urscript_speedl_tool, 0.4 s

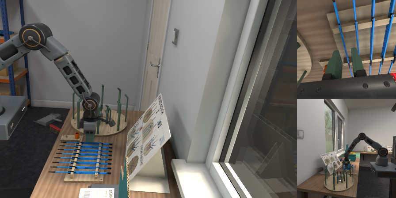R -201 611 908, 0 100 0, 12 0 -99, 23. Base. Camera 664, 5 38 92, 99 -13 0

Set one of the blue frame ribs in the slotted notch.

speedl(in_tool([-0.001, -0.002, 0.024, 0.01, 0.00, 0.00]), a=5)
rq_move(201)
set_base([0.000, 0.000, 0.000])
